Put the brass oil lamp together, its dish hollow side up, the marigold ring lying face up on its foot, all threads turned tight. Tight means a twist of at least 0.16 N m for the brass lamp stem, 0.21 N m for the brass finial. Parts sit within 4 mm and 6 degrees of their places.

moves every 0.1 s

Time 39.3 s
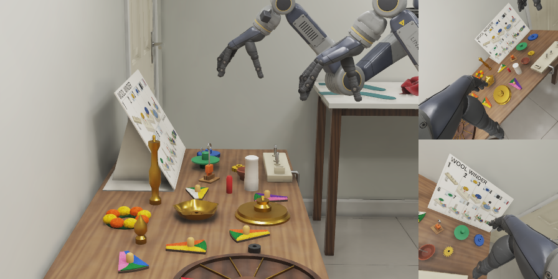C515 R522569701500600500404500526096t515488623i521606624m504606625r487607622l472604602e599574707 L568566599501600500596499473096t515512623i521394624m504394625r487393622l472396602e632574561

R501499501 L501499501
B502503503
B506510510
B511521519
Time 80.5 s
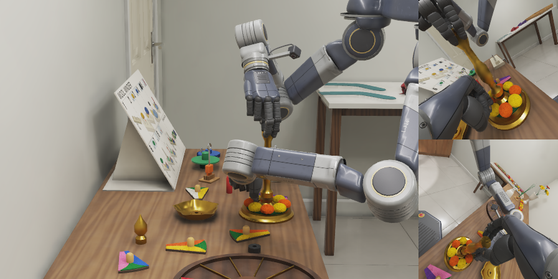C515 R533588603500600500511500401022t514528624i525565625m507564625r490543556l478541551e545587682 L527628598514592536500537407000t521456580i517451624m506456574r490460566l478461560e582595517

R501499501500546500500 Li500503499
R501499501500553500500 Li501506498
R500499501500555500500e497501491 Li501505498
R500499500500555500500t506527491i496483494 Li501507498
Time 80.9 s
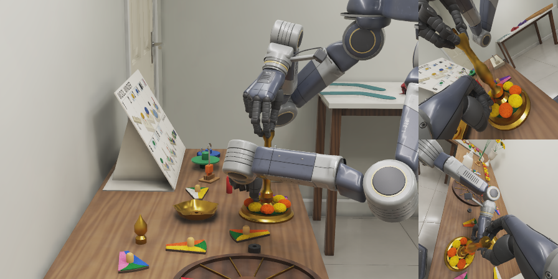C515 R533588603500600500437500422022t513528624i525564625m507564625r490543556l478541551e547590681 L527628599514592536500537407000t521456580i517453624m506456574r490460566l478461560e582595517

R500499500500554500500 Li501507497
R500498499500545500500e472474477 Li501507497
R501498499500536500500e459442496 Li501505497
R500499499500532500500t507527490e457420501
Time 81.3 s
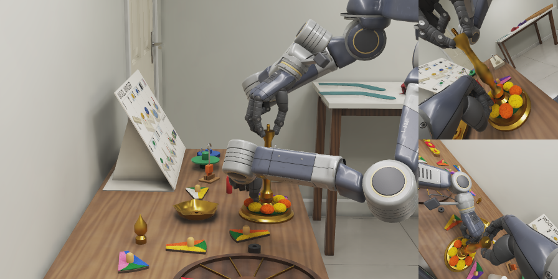C515 R534588603500600500403500475022t513528624i524564625m507564625r490543556l478541551e536577673 L527628599514592537500537407000t521456580i517454624m506456574r490460566l478461560e582595517

R500499500500533499500e466411491 Li501504498
R500499500500537499500e477412480 Li500502499
R500499499500540499500e489421469 Li501507497e500501501
R499498499500540500500e498437467 Li501504499
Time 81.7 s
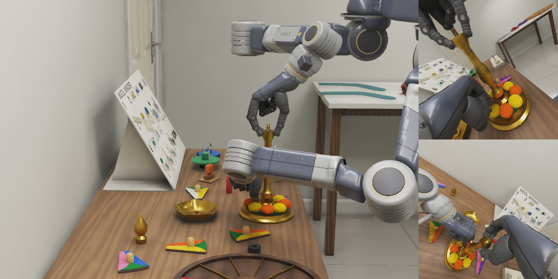C515 R534588603500600500404500529022t514527624i524564625m506563625r490543556l478541551e525541665 L527628599514592536500537407000t521456580i517453624m506456574r490460566l478461560e582595517

R499498500500539500500e503454470 Li502510496
R499498500500530500500e505468478 Li501507497
R499498499500518499500t507528490m499490496e505478487 Li501510496
R499498500500509499500e503487495 Li501510495
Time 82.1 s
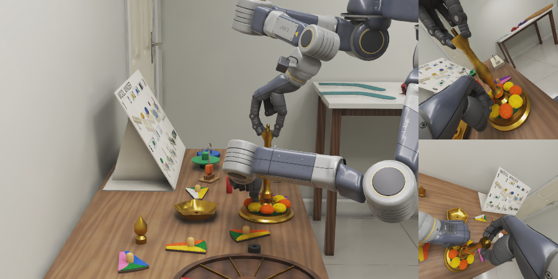C515 R534588603500600500422500562022t514527624i524564625m506563625r490543556l478541551e526525655 L527628599514592537500537407000t521456580i517454624m506456574r490460566l478461560e582595517

Li502510495
Li502511495
Li502510496
R500499500
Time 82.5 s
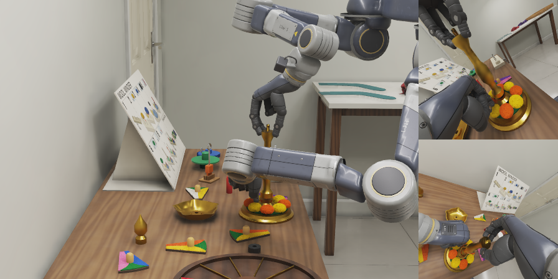C515 R534588603500600500423500563022t515527624i524564625m506563625r490543556l478541551e527524655 L526628599514592537500537407000t521456580i520458623m506456574r490460566l478461560e582595517

Li501510495
Li500507496
Li501508496
Li501504498
R500500500t503515496i498491497m500495498
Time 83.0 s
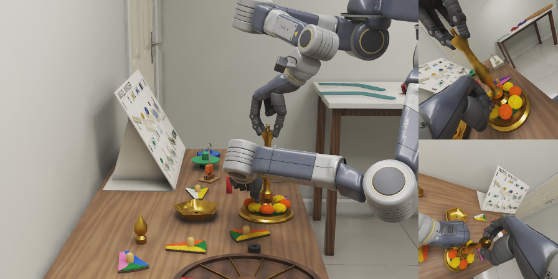C515 R534588603500600500423500563022t515527624i524564625m506563625r490543556l478541551e527524655 L527628599514592536500537407000t521456580i519461621m506456574r490460566l478461560e582595517

Rt499500500i500499500m500499500e502493499 Li501504498
R499499500499498500500t500498500i500502500m500502500 Li501503498
R499500500499495500500t500498500i500503500m500503500 Li500502499
R500500500499481499500t501497500i500504500m500504500 Li500501499
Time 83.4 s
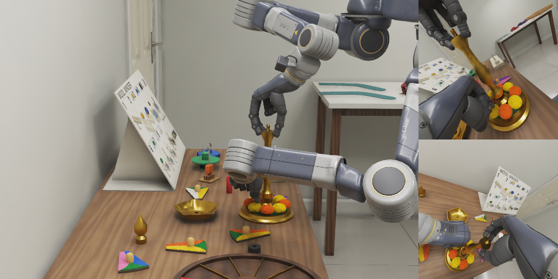C515 R533588603500600499420500561027t515524625i524566625m506565625r490543556l478541551e527522656 L527628599514592536500536407000t521456580i519461621m506456574r490460566l478461560e582595517

R500500500499460498500t501496500i500505500m500507500r500499502l500499501e502491534 Li500499500
R500500501499446497500t500497500r500497503l500498505
R500500501500441497500t500499500r500498506e509498563 Li499500500
R500500500500443498500t500501500m501501500r500499504e514502563
